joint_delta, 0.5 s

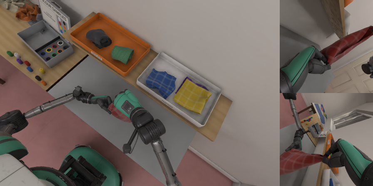R joints 91 42 -53 108 96 -63 -36, 501 -7 398, 49 26 -83, -9 96 25, 0, tips 14 39 125, 17 53 126, 6 45 63, -10 43 56, -22 42 51. L joints 25 42 -31 96 140 -47 -3, 474 62 166, -35 -94 7, -94 35 0, 0, tips 15 -40 125, 17 -53 126, 6 -45 63, -10 -43 56, -22 -42 51. Torso joints 221. Base. Camera 322 -132 978, 38 15 -91, 58 -81 11

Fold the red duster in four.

R475578509561467523692500t505531486i507469484m500500500r499500500l500500500 L539629487609406572582501t504468484i506530484m500500500r500501500l500500500 B500500500
